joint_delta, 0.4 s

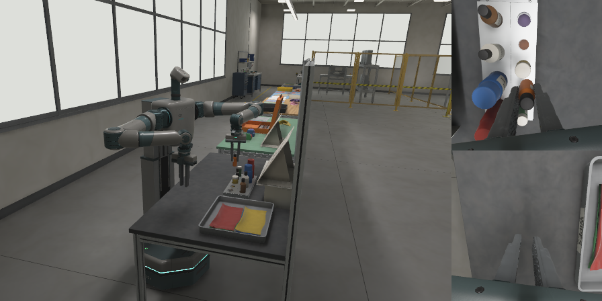R joints 83 79 -85 127 -92 90 -47, 438 -427 158, 0 0 -100, 100 9 -1, 20. L joints 95 21 -95 114 -86 86 27, 504 28 183, 0 1 -100, -91 -42 0, 25. Torso joints 737. Base. Camera 1399 -1708 832, -46 84 -29, 87 49 3

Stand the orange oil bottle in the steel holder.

R500500500501501500501500 L442400472378444470398494 B500500500
